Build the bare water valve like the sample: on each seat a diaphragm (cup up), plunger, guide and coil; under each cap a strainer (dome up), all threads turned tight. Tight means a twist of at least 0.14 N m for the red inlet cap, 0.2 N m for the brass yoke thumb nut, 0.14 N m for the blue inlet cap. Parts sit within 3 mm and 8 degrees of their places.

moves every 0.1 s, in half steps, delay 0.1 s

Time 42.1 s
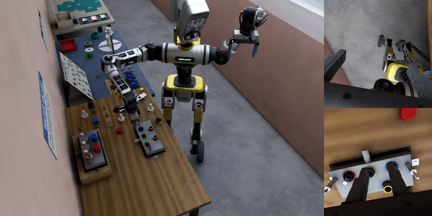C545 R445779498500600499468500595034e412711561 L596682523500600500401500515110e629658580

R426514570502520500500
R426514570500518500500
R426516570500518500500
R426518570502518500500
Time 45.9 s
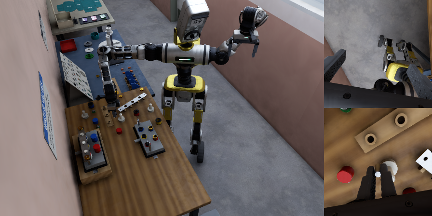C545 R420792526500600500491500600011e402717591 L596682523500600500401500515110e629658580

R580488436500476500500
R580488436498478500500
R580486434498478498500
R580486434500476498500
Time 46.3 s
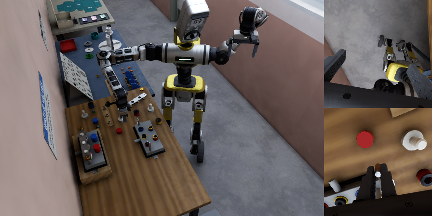C545 R437789512500600500473500596011e407715571 L596682523500600500401500515110e629658580

R580488434500476500500e545486411
R578488436500478500500e550486416
R575486438498480500500e553488425
R563490450498486500500e547496440
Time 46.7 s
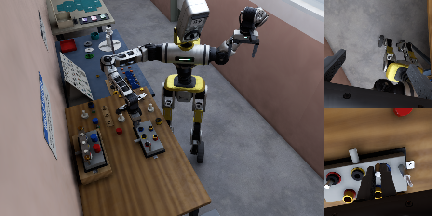C545 R457786495500600500455500589011e418712553 L596682523500600500401500515110e629658580

R546492462500492500500
R525496481
R507500495
hold
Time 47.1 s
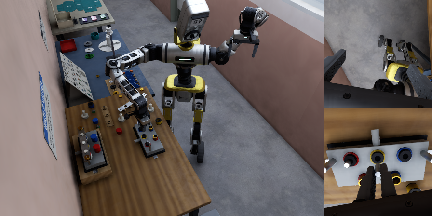C545 R464785490500600501451499587011e423712547 L596682523500600500401500515110e629658580

hold
hold
hold
R500516500
R498532500
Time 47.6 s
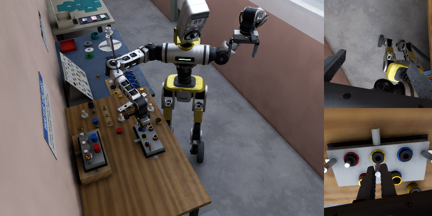C545 R463785490500600500452500587011e423713547 L596682523500600500401500515110e629658580

R498538500
R500538498
R500532500
R500522500498500500500
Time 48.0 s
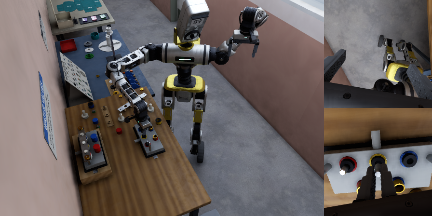C545 R463793490500600501451499587011e424717546 L596682523500600500401500515110e629658580

R500512500
hold
hold
R500502500500500500510
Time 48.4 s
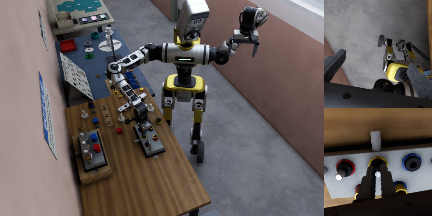C545 R463795490500600500452500587011e423717546 L596682523500600500401500515110e629658580

hold
hold
hold
R500494500
